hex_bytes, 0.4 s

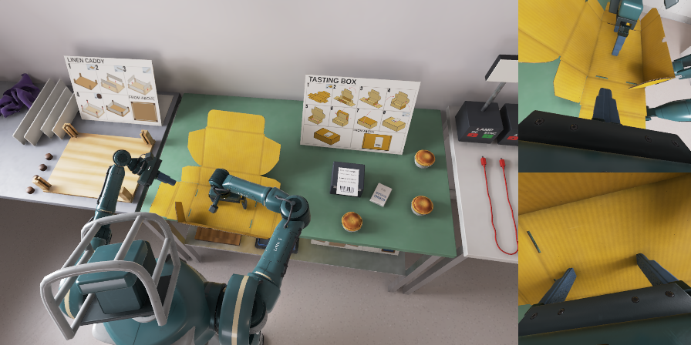R -228 1205 559, 0 100 1, -98 0 19, 110. L -453 1140 632, 73 66 -18, -24 1 -97, 0. Base. Camera 1220, -8 86 50, 100 9 0

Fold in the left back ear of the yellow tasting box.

80080080080080080000066C3D47A57D2680840FFF800800800
